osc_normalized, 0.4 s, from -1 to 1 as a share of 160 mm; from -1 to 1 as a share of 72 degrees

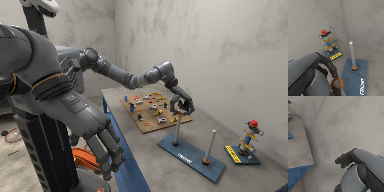R 547 -258 332, 0 0 -100, 100 0 0, 96, tips 17 -13 122, 29 106 123, 6 107 125, -18 107 121. L 637 193 193, 5 -33 -94, -93 -36 8, 12, tips 18 -26 108, 26 -65 109, 6 -44 68, -13 -42 60. Base. Camera 743 -440 586, -38 81 -44, 90 44 3

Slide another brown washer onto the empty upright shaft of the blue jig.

[0.002, -0.004, -0.001, 0.000, 0.000, 0.000, -1.00, 0.000, 0.000, 0.000, 0.000, 0.000, 0.000, 0.000, 0.000, 0.000, 0.000, 0.000, 0.000, -0.007, -0.003, -0.021, 0.000, 0.000, 0.000, 1.00, 0.000, 0.000, 0.000, -0.006, 0.003, -0.002, 0.000, 0.000, 0.000, 0.000, 0.000, 0.000, 0.000, 0.000, 0.000]
